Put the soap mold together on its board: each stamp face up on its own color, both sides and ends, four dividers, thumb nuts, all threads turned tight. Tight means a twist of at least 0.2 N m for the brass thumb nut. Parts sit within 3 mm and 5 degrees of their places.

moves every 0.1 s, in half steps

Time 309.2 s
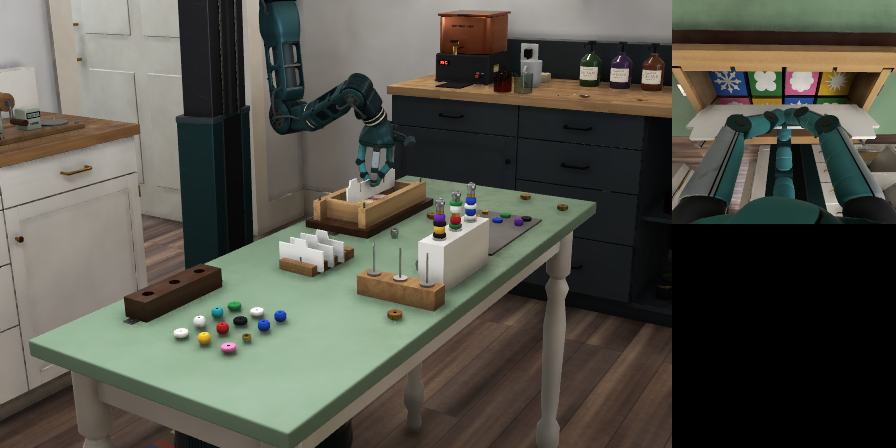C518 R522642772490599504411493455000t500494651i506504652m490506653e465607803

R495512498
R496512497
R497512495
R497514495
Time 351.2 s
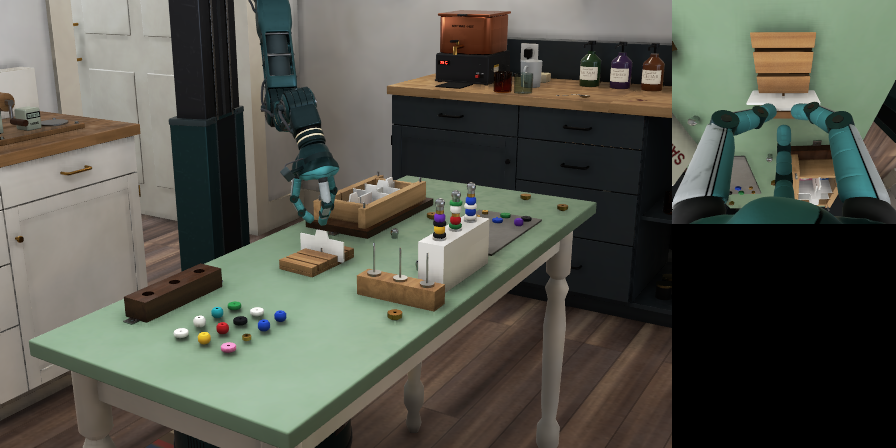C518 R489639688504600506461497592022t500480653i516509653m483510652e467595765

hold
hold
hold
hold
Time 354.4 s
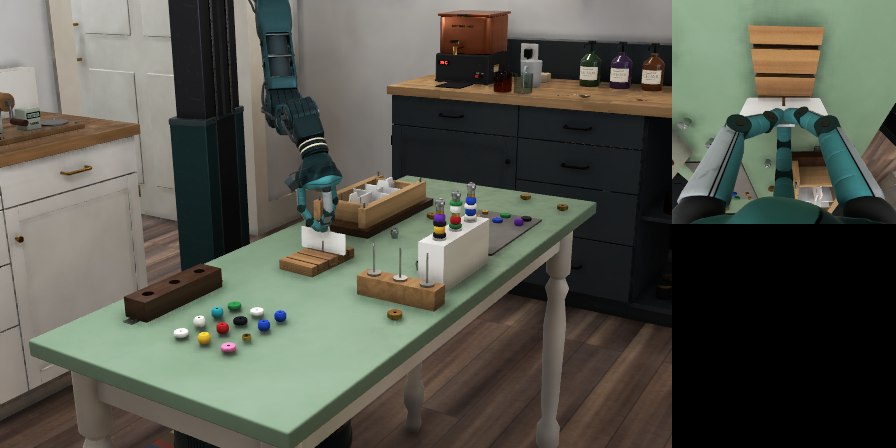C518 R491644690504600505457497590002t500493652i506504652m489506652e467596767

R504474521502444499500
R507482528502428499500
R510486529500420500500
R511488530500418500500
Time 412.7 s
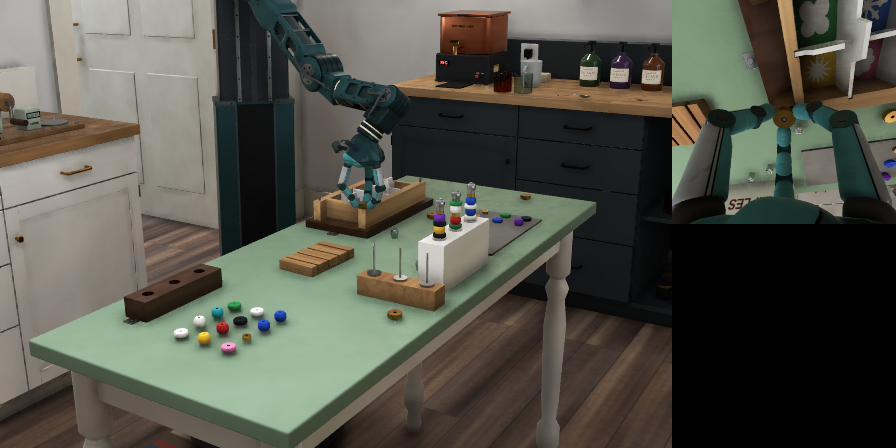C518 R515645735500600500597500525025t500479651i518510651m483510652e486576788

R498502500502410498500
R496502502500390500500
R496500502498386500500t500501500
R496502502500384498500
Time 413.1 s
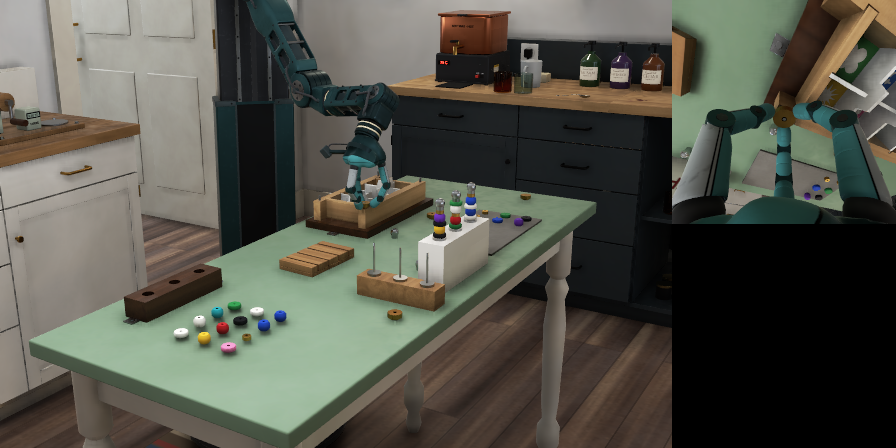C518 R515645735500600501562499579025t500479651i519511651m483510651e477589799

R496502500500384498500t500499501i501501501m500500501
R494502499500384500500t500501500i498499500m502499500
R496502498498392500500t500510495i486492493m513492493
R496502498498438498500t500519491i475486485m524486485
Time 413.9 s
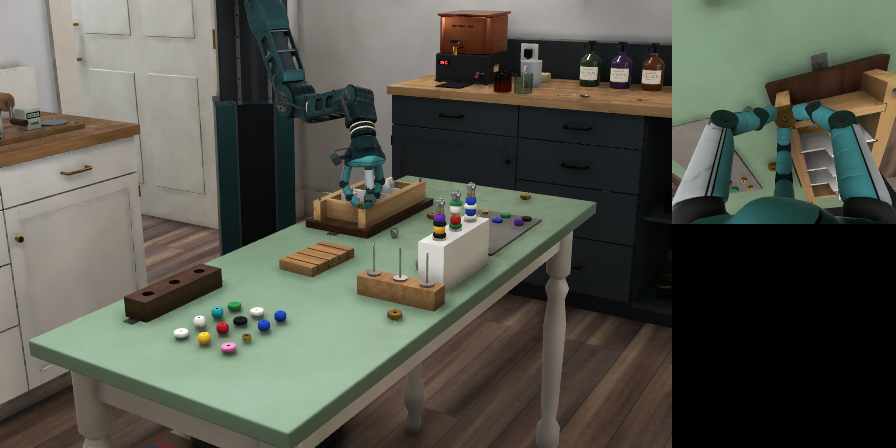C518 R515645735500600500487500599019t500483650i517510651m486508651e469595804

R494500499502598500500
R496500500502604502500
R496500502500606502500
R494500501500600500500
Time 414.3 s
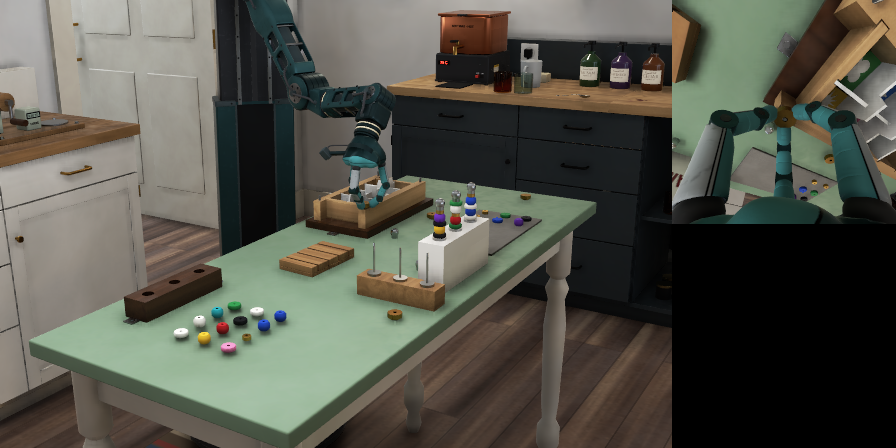C518 R515645735500600501551499586019t500483650i517510651m486508651e478588798

R494498503500594500500
R493498505500582502500
R493498505500568502500
R493496505502542500500
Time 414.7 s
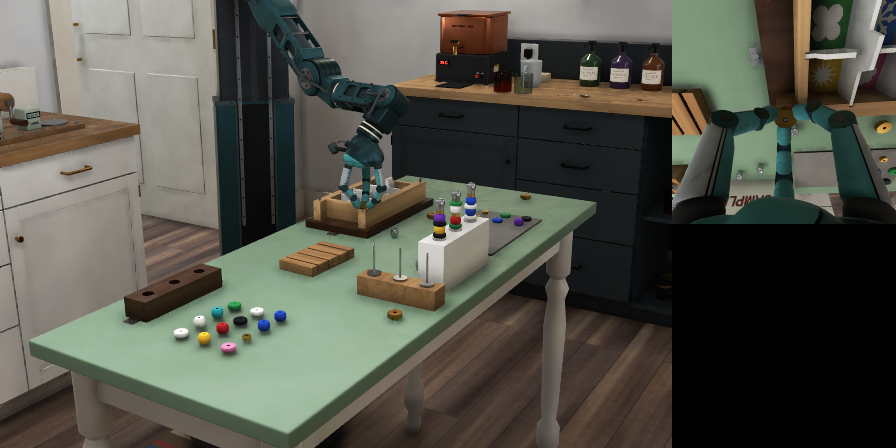C518 R515645734499600500595501532019t500483650i517510651m486508650e485578789

hold
R495496508500504498500m524487484
hold
R495498508i473485482m524487484
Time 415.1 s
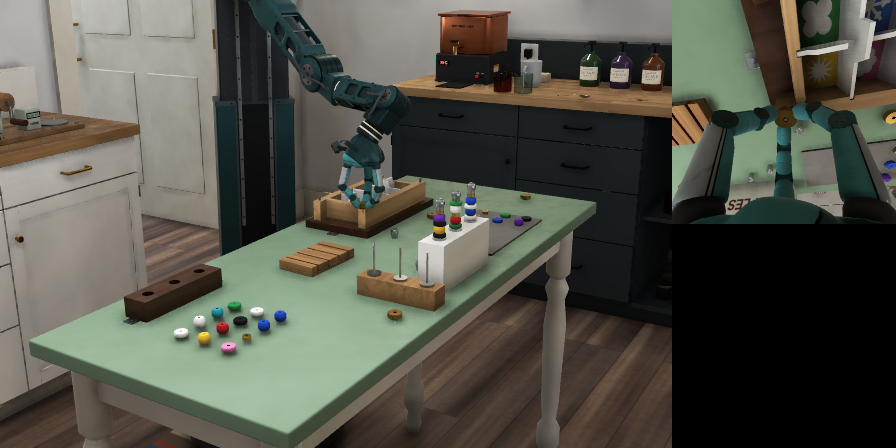C518 R515645734500600500597500525019t500483650i517510651m486508650e485576788

R493498505500500500500i473485482m524488484
Rm524488484
Rt500517491m525488484
Ri473485482m525488484
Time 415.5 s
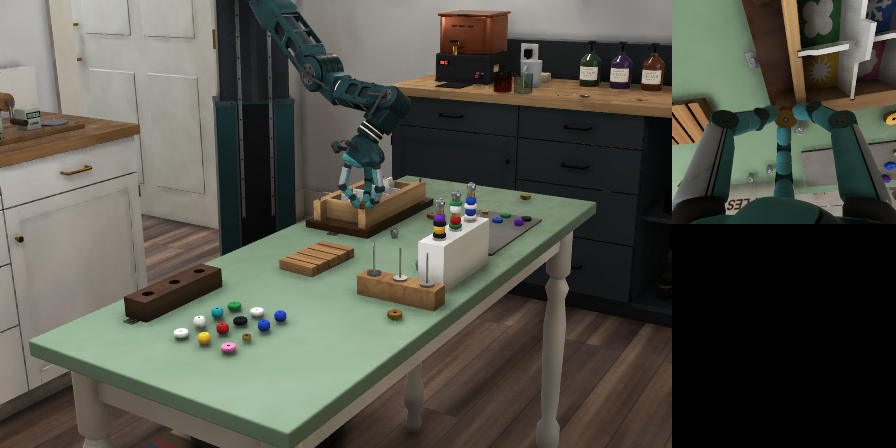C518 R515645734499600500597501526019t500483650i517510651m486508650e486576788

R494498503500500500500i473485482m525488484
Ri473485482m525488484
Rm525488484
Ri472485482m525488484
Ri472485482m525489484
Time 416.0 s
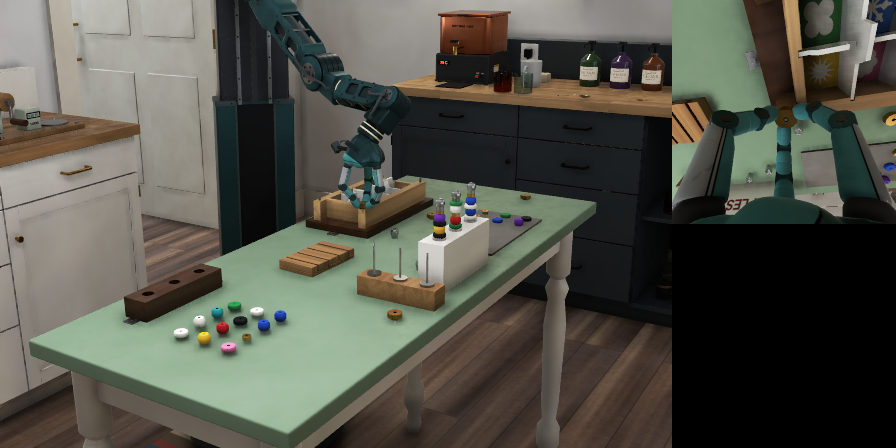C518 R515645734499600500596501527019t500483650i518510651m486508650e486576788

R493498505500502498500t500509496i485492492m513494493
R495498508500504498500t500499500i499500500m501500500
Ri501500500m499500500
R495500508502504498500t500499500i501501500m499501500
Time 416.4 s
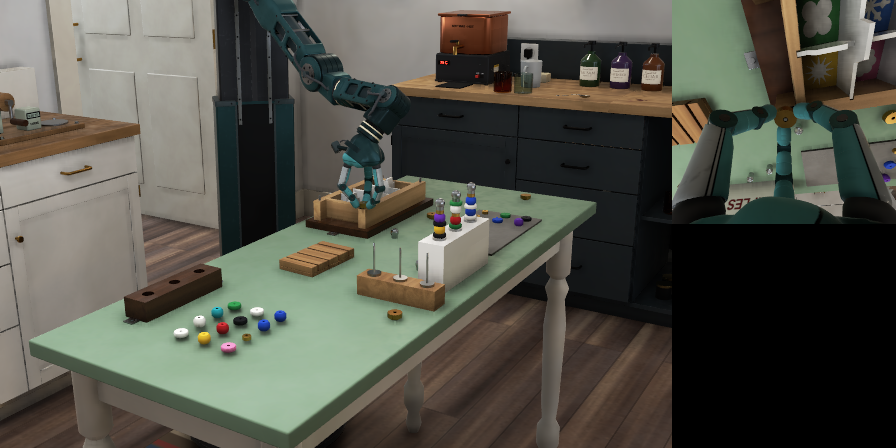C518 R515645734500600500597500526023t500481651i519511652m484509651e486576788

R495500506t500499500i501501500m499501500
Rt500498500i502501500m498501500
Rt500494500i504502500m494504500
Rt500492501m493504501
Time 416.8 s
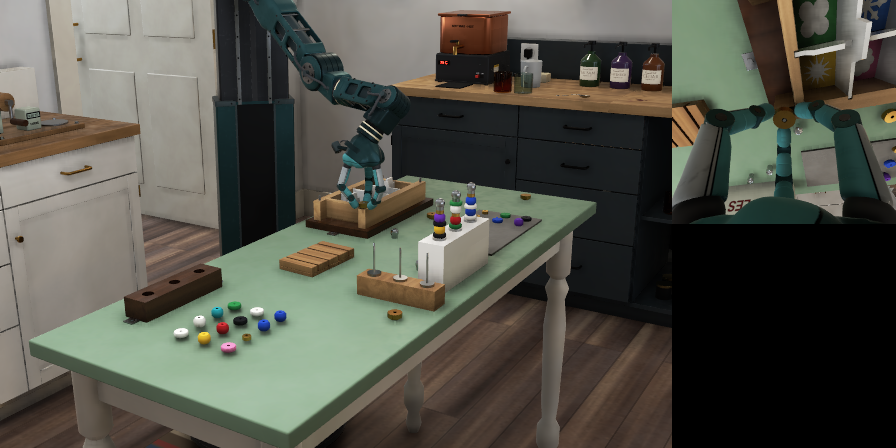C518 R515645735500600501597500525031t500477651i521512652m481511651e486575788

Rt500494501i503502501
hold
Ri502501501
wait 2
Ri503501500
hold
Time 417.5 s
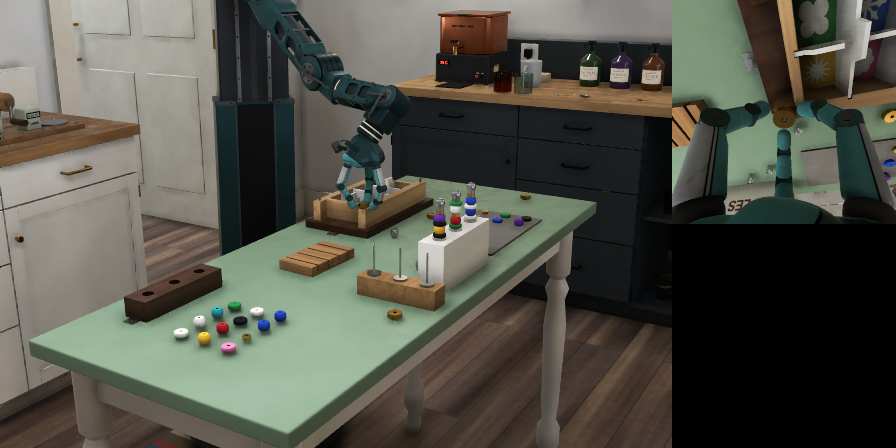C518 R515645735500600501597500525039t500472652i524514652m476514652e486575788

Ri503502500
Ri502501501
hold
hold
R494486503
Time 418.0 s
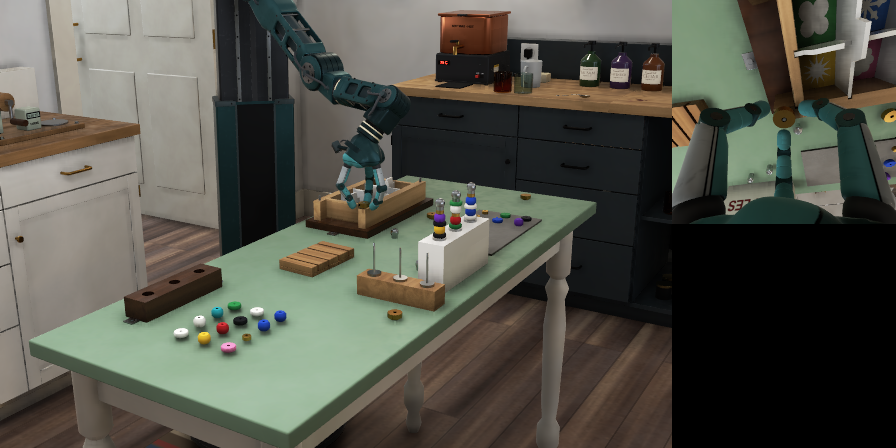C518 R515645735500600501597500525040t500472652i525514652m476514652e486575788

R497472506498496500500
R511466513498480500500i499500500
R526468520500460500500
R540480530500444500500
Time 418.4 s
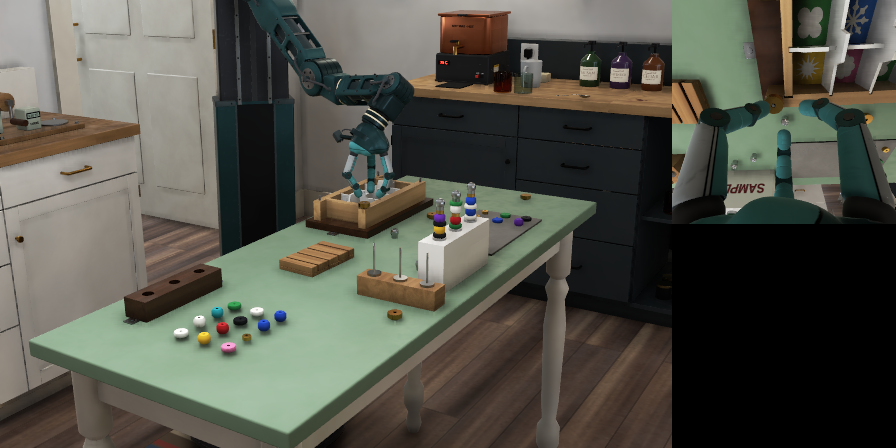C518 R520638738500600500590500544040t500472652i525515653m476514652e486579792

R549492534500436500500
R553504539500432500500
R551510537500430498500
R551514537500430498500
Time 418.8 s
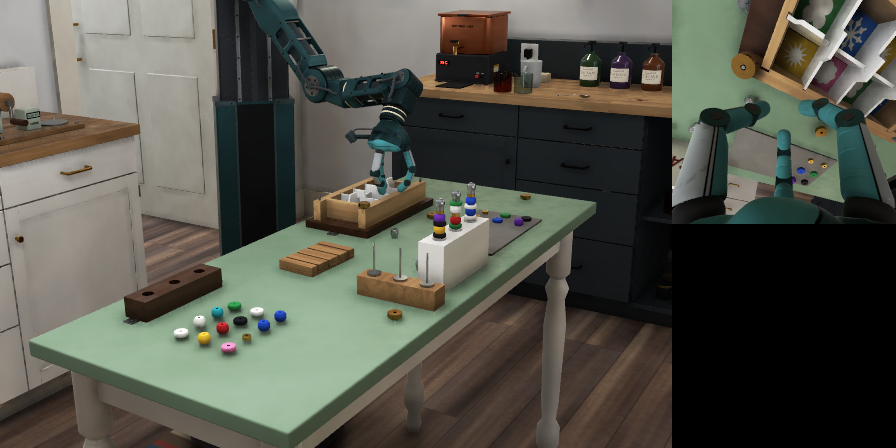C518 R532639746500600500556500583040t500472652i525514653m476514652e487585801

R551514537500430498500
R551514537500430500500
R551514537500430500500
R551520537500430498500
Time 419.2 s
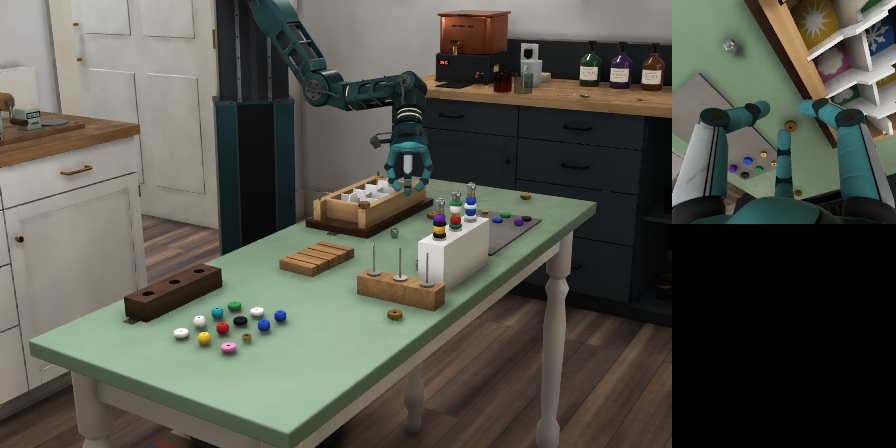C518 R544642754499600500505500600040t500472652i525514653m476514652e487588808

R549526536502432498500
R545532534502436498500
R540532530500440498500
R532528527500452498500
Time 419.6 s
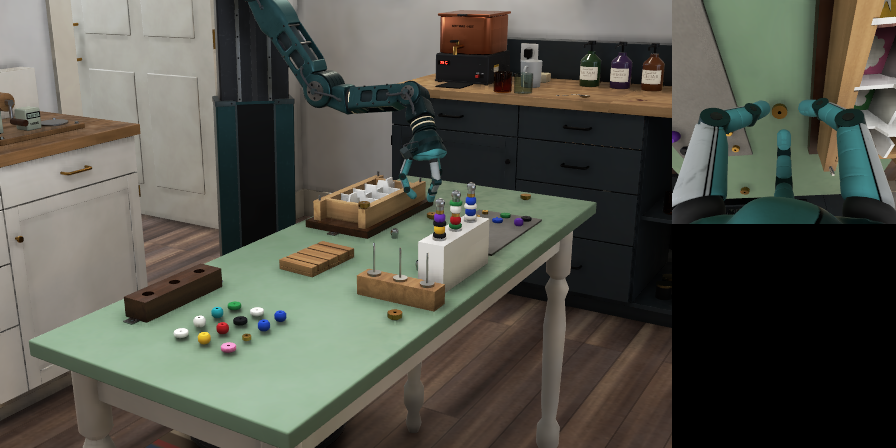C518 R555649761500600500459500591040t500472652i525514653m476514652e487590811

R524524520500462498500
R515520513500474498500
R505514507500486498500
R500506502500494498500
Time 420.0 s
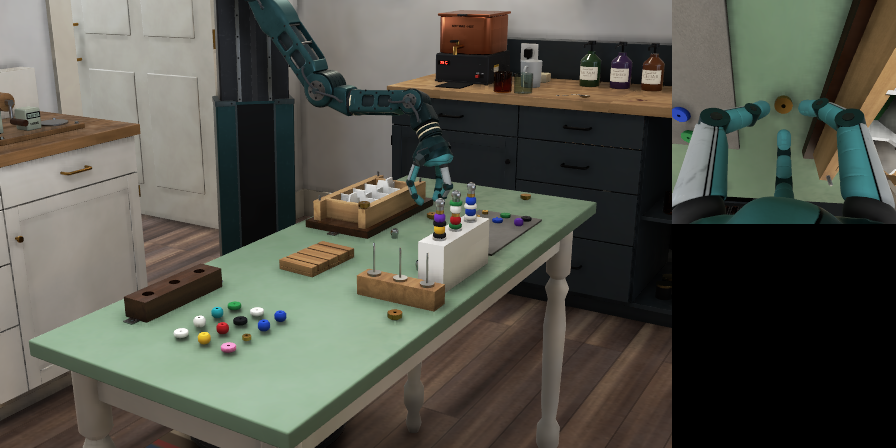C518 R558652764500600500444500583040t500472652i525514653m476514652e488589812

R496502502
hold
hold
hold
R494510499
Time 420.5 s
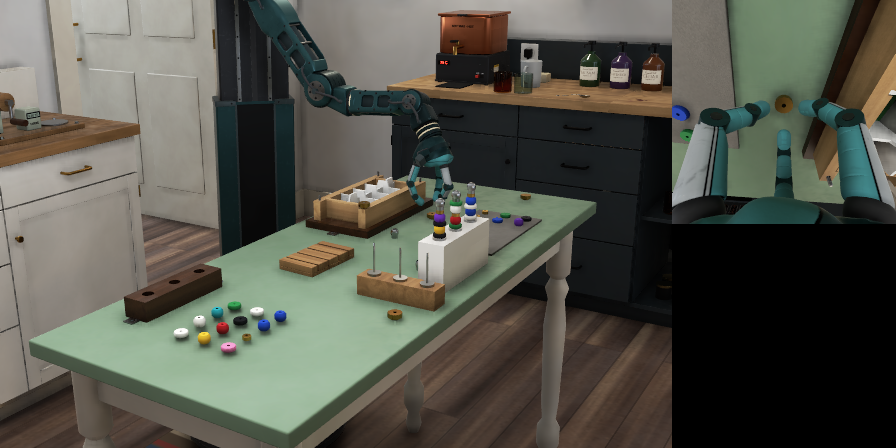C518 R559653764501600500444500583040t500472652i525514653m476514652e488590812

R494520499500500502500
R494524499
R494524499
R494524501
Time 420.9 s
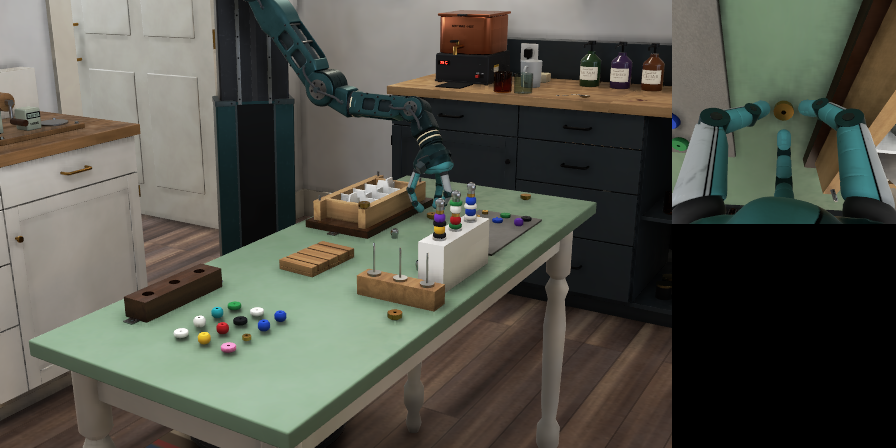C518 R559658764499600500444499583040t500472652i525514653m476514652e489589811

R492520501t500502500i497498499m502499500
R492514501t500504500i495497499m504498500
R492506499
R494502499t500504500i496498500m504498500
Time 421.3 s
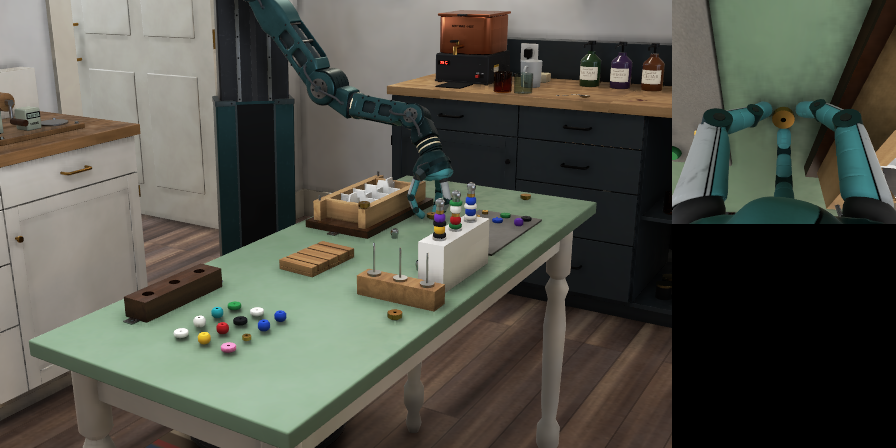C518 R559662764499600500443500582032t500475652i521512652m479512652e489588811

Rt500504500i497498500m504498500
Rt500504500i497498500m504498500
Rt500504500i496498500m504498500
Rt500504500i496498500m504498500
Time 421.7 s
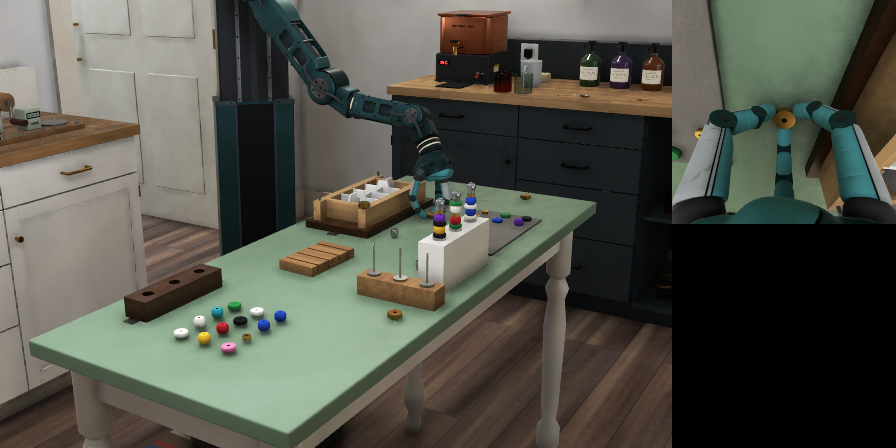C518 R559662764500600500443500582024t500480652i518510652m483510652e490588811

Rt500499500i499500500m501500500
Rt500502499i496498498m505497498
Rt500506497i492495495m509495495
R492496501t500509496i489494494m511494494
R490484501i490494495
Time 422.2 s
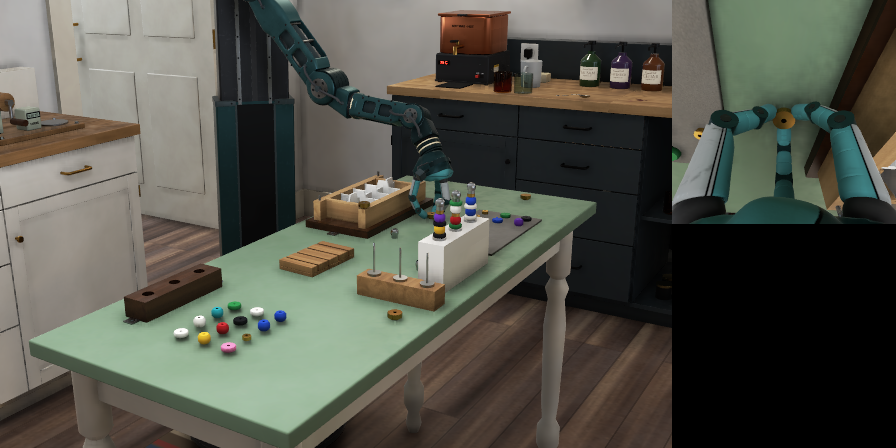C518 R559661764499600500444499583021t500481652i516510651m484509652e489588811

R490468499i491495496
R478452496500504500500t500507497
R462442493500506500500
R447434489500506498500
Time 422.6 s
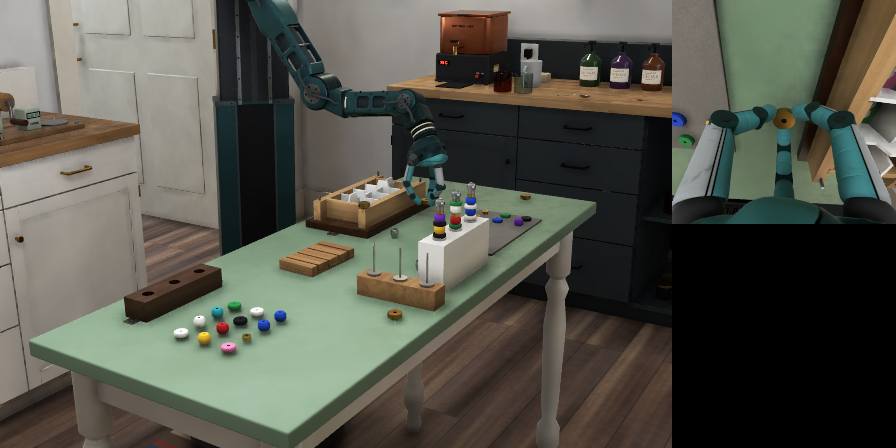C518 R554650763500600500446500584021t500481652i517510652m484509652e485592812

R433432486500508500500
R419444485502510500500
R407462484502512500500
R401478483502514502500
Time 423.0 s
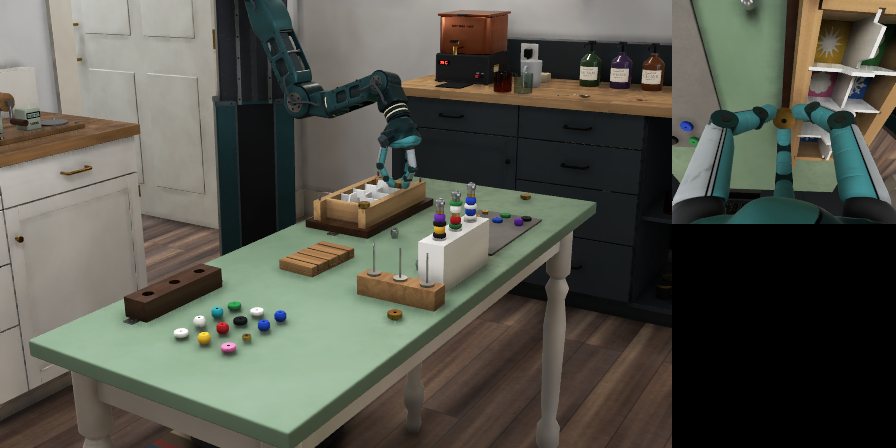C518 R536639760501600500453500588021t500481652i517510652m484509652e474598814

R399484483502514502500
R397490483500514502500
R399494483500514500500
R399498485502514500500
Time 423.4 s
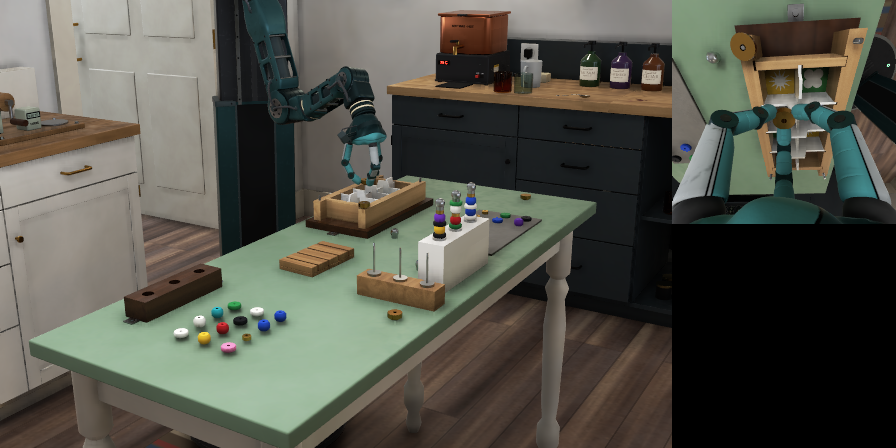C518 R514637756501600500462500593021t500481652i517510652m484509652e463602818

R399502485500514502500
R403506485500512502500
R411508488500510500500
R429510490500510500500
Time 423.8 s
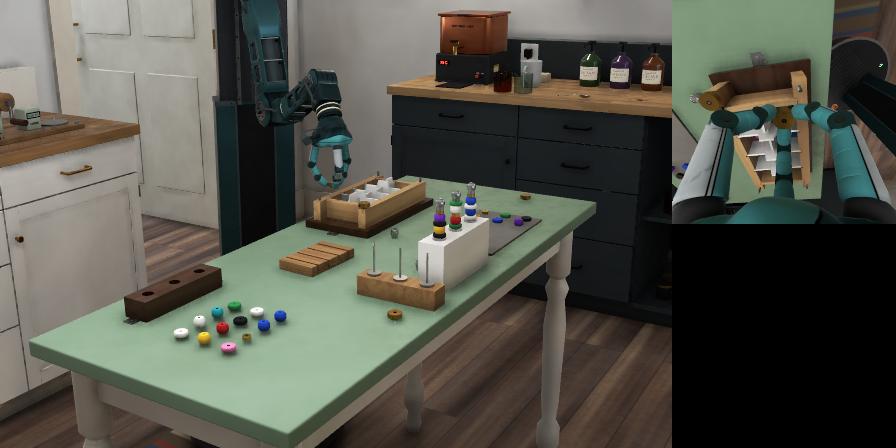C518 R495638754501600500471501596021t500481652i517510652m484509652e454605822

R445512491502508502500
R464516495502504502500
R480516496
R492512497
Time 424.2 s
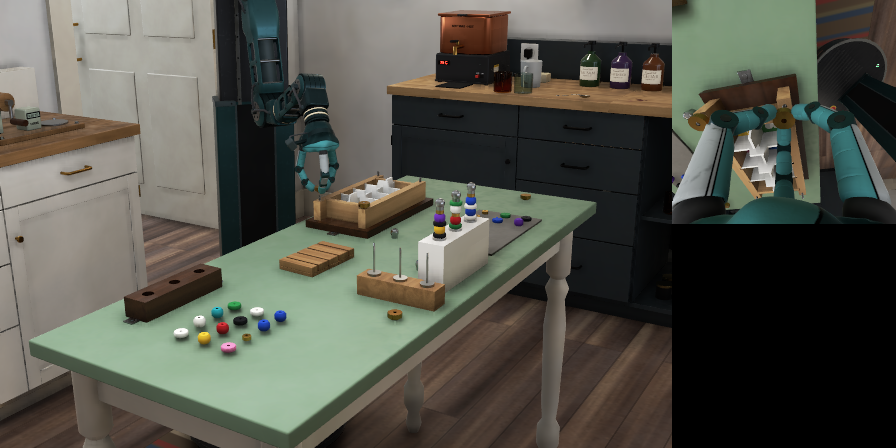C518 R488640753500600500473500596021t500481652i517510652m484509652e451606824

hold
hold
R496502500
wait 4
R496502498
hold
R496502496
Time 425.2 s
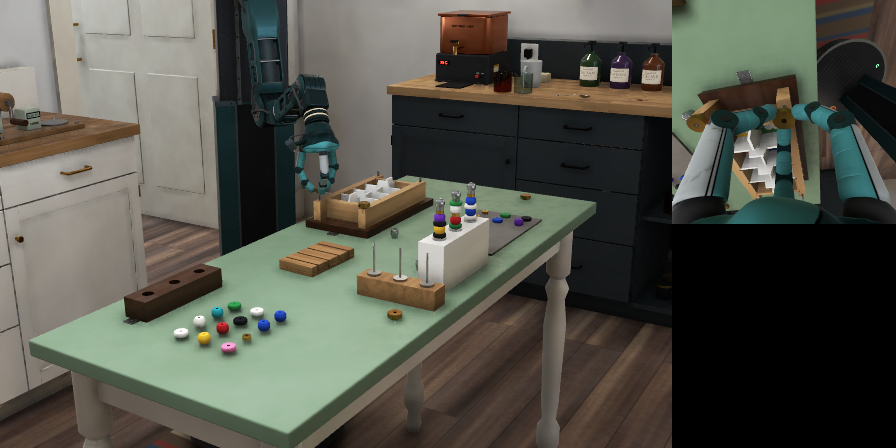C518 R488641753500600500473500596021t500481652i517510652m484509652e451606824

hold
hold
R496502498
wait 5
R496504500
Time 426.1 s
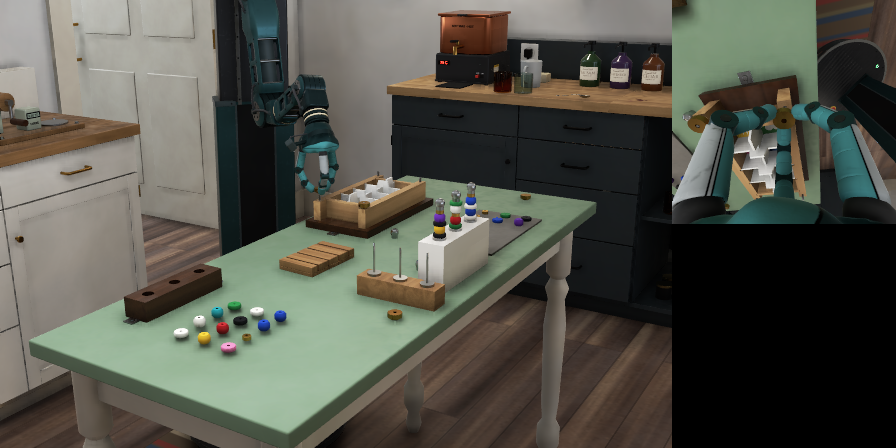C518 R488641753500600500473500596021t500481652i517510652m484509652e451606824

R496508500500502500500
R496510500
R496512500
R496514500
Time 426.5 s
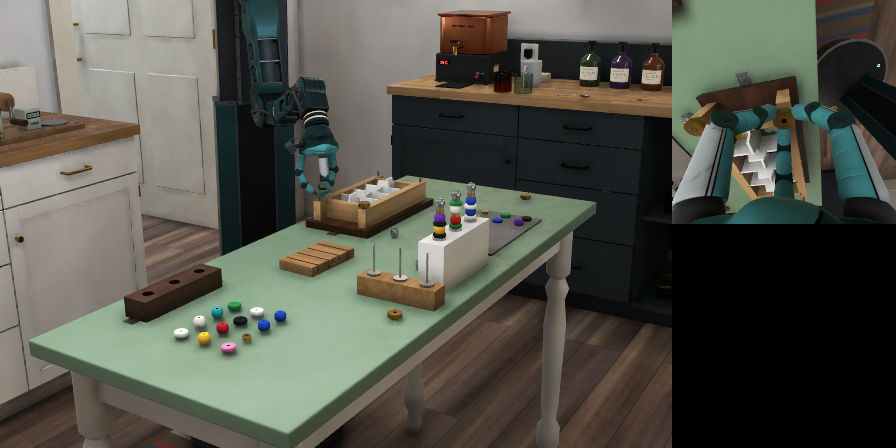C518 R488642753500600500474500597021t500481652i517510652m484509652e450606825

R496514498
R496512498
R496512498
R496510498
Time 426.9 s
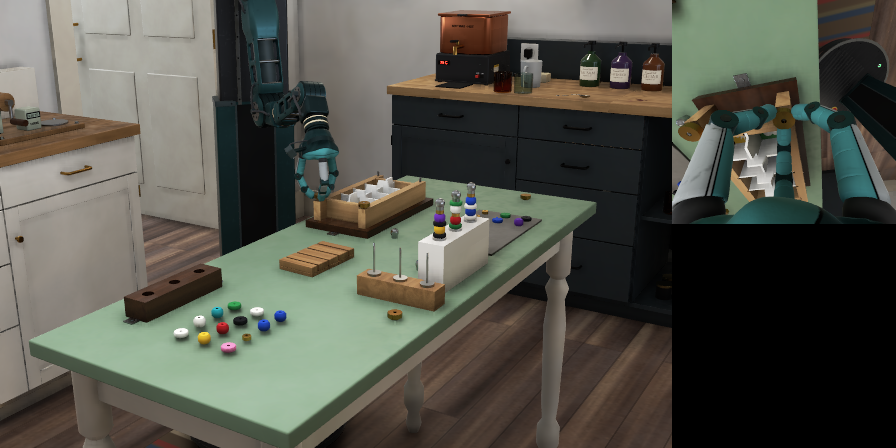C518 R488645753500600500474500597021t500481651i517510652m484509652e450606825

Rm510493495
hold
Rm510493495
Rm510493495
R496504498500510500500t500510496i488493494m513491493
R496504500500536500500i486492493m515490492
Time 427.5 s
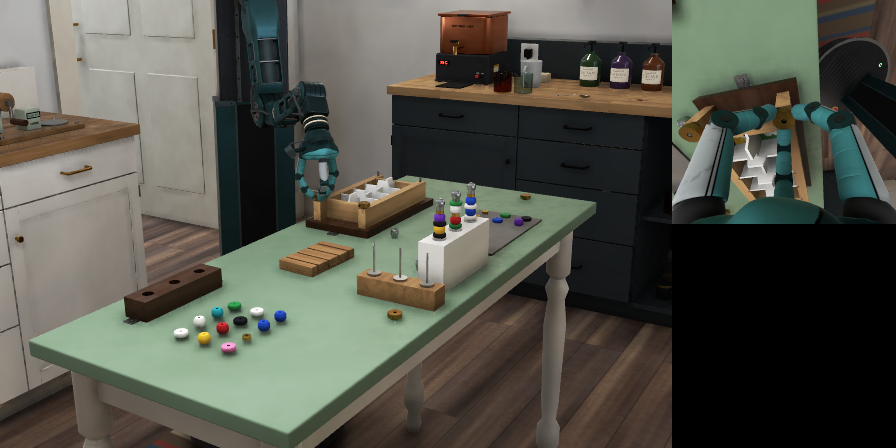C518 R488645753500600500477500597021t500481651i516510652m484509652e450606825

R496502500500564500500t500511495m515490491
R498502498500588500500m515490491
R498502498500600500500m515490491
R498502498500606500500m515490492
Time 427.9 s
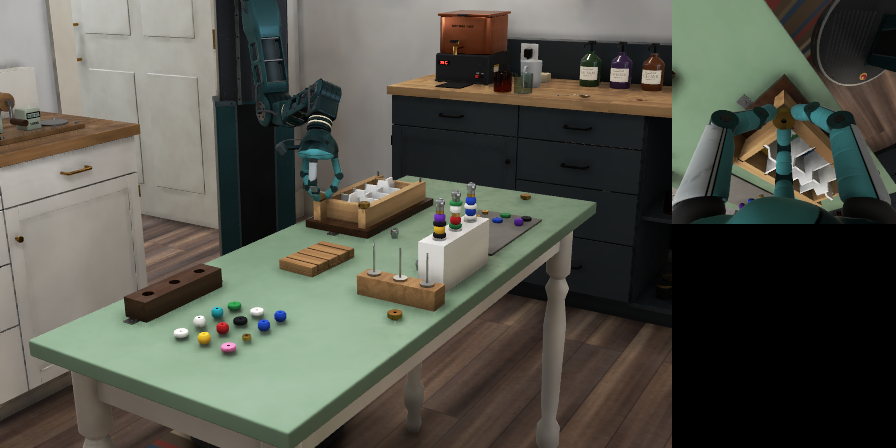C518 R488645753500600500537500593021t500482651i516509651m484509652e455605822

R498502498500602500500t500507497i492495496m509494495
R496502498500586500500t500501499i498499499m502499499
R496502498500550500500t500499500i501500500m499500500
R498504498502494500500t500498500i501501500m499501500
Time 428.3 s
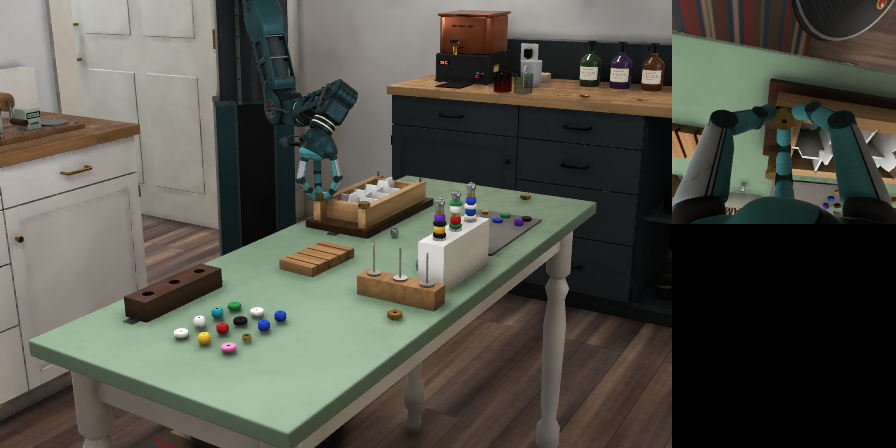C518 R488645753500600499583500556023t500481651i517510652m483510652e460602815

R498504498502446500500t500498500i501501500m499501500
R496504500500414500500
R496502500500398498500
R496502500500392498500
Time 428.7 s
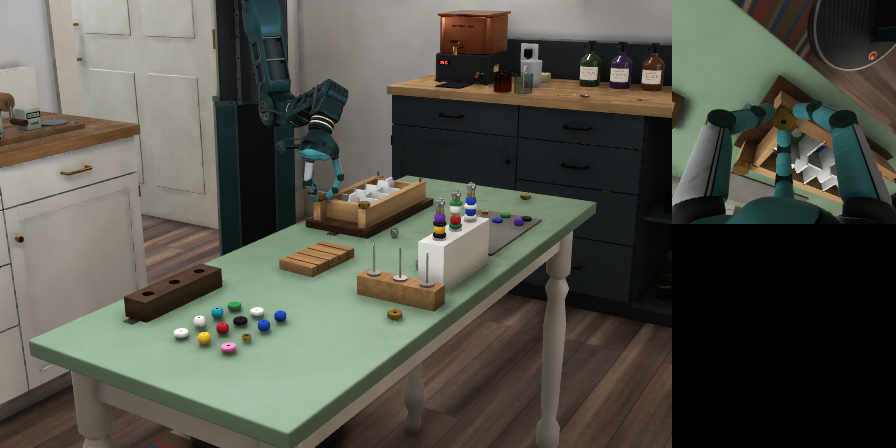C518 R488645753500600500540500592026t500479652i518511652m481511652e455605821

R496502498500398500500t500502501i497498501m499500501
R496502498498416500500t500503501
R496502498498450498500t500500499i499499499m502499499
R496504498500504498500t500504497i494497496m508495496
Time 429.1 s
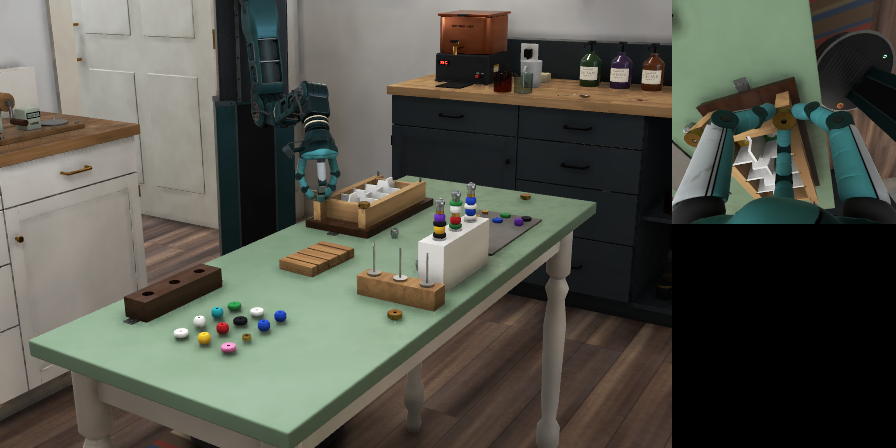C518 R488645753500600499481501598025t500480653i517510653m481511653e450606826

R498504500502554500500t500507496i490494494m512493494
R498502498502588500500t500506498i493496496m509495496
R498500498500602500500t500506498i492495496m509495496
R498500498500606502500t500507497i491494495m510494495
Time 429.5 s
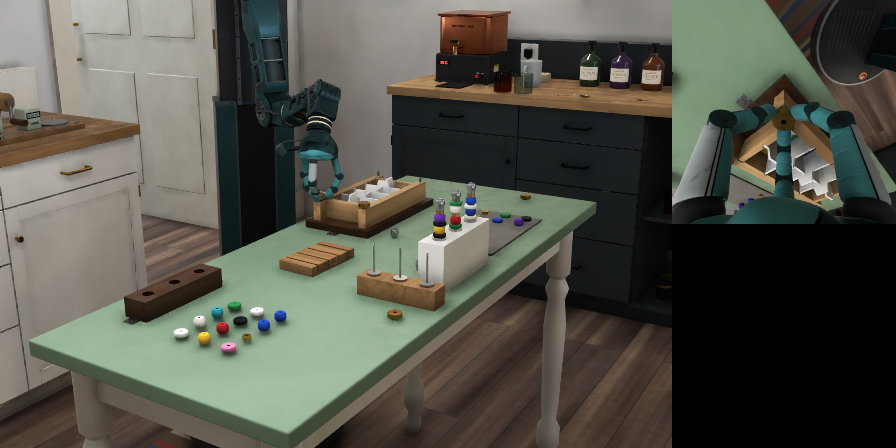C518 R488645753501600500536500593022t500480651i516509651m483510652e454605822

R496500498500602502500t500504498i494496497m506496497
R496500498500586500500t500501500i499499500m501499500
R496500498500552500500t500499500i501500500m499500500
R496500498500494500500t500499500
